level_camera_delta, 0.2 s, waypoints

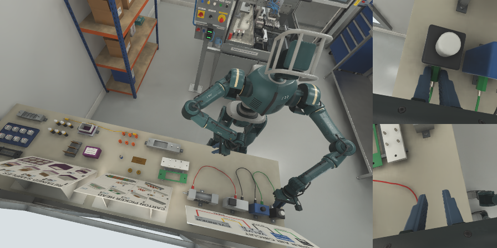R 274 966 404, -43 90 8, 18 -1 98, 27. L 643 1045 97, -10 91 -40, -98 -3 19, 15. Base. Camera 1099, 9 85 51, 99 -10 0

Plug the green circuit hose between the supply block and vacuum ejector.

R500500500500500500500 L500501502499500500485
